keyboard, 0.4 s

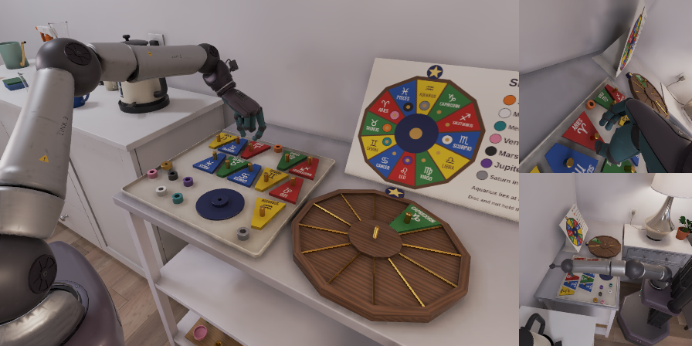R -39 392 808, 0 100 0, 91 0 -41, 26, tips 15 26 124, 24 67 125, 6 67 125, -10 40 66, -21 39 59. Base. Camera 462, -1 55 84, 100 3 0

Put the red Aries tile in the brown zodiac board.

> f29 s1 x16 thumb 0 5 0 index 0 -7 0 middle 0 -7 0
